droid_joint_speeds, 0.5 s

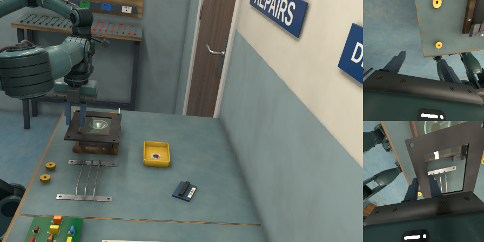R joints 109 37 -105 115 -76 82 -3, 388 -121 120, -2 0 -100, 98 -21 -2, 27. L joints 111 52 -106 113 102 -85 -154, 419 212 128, 0 -1 -100, -54 -84 1, 88. Torso joints 314. Base. Camera 358 -1065 623, 31 84 -45, 95 -28 13

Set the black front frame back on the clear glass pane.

[-0.07, -0.59, 0.03, -0.42, 0.04, -0.08, 0.14, 0.84, 0.00, -0.01, 0.00, 0.00, 0.00, 0.00, 0.00, 0.20, 0.001, 0.000, 0.000, 0.000]
